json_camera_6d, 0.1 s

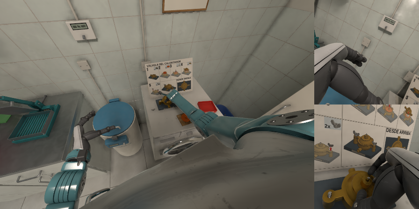R 85 -49 876, -29 44 85, 48 -70 53, 23, tips 17 20 107, 16 74 108, 7 43 74. L -234 69 444, 45 -45 77, 85 48 -23, 96, tips 15 12 123, 21 -106 124, 4 -106 125. Base. Camera 725, 0 -62 -78
{"right": {"position": [0.085, -0.049, 0.876], "rotation": [-0.825, -0.566, 0.007, 0.484, -0.699, 0.527], "gripper": 0.023, "thumb": [0.017, 0.020, 0.107], "index": [0.016, 0.074, 0.108], "middle": [0.007, 0.043, 0.074]}, "left": {"position": [-0.234, 0.069, 0.444], "rotation": [0.266, -0.758, -0.595, 0.850, 0.476, -0.226], "gripper": 0.096, "thumb": [0.015, 0.012, 0.123], "index": [0.021, -0.106, 0.124], "middle": [0.004, -0.106, 0.125]}, "base": [0.000, 0.000, 0.000]}

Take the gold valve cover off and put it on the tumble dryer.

{"right": {"position": [0.085, -0.049, 0.876], "rotation": [-0.825, -0.565, 0.006, 0.484, -0.699, 0.526], "gripper": 0.020, "thumb": [0.017, 0.023, 0.107], "index": [0.016, 0.071, 0.108], "middle": [0.007, 0.043, 0.074]}, "left": {"position": [-0.234, 0.069, 0.444], "rotation": [0.267, -0.758, -0.596, 0.850, 0.477, -0.226], "gripper": 0.096, "thumb": [0.015, 0.012, 0.123], "index": [0.021, -0.106, 0.124], "middle": [0.004, -0.106, 0.125]}, "base": [0.000, 0.000, 0.000]}
